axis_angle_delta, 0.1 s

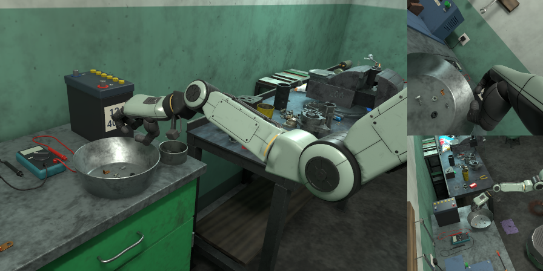R 658 508 960, 38 27 -88, 33 86 40, 9, tips 22 37 129, 24 76 130, 8 53 90, -13 49 80. Camera -178 414 1368, 90 -11 -43, -9 -99 7

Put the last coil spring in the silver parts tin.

position: -1.3 1.7 -1.9; rotation: -0.87 0.29 0.40 8.7; thumb: 0.0 0.0 0.0; index: -0.1 0.0 0.0; middle: 0.0 0.0 0.0; ring: 0.0 0.0 0.0
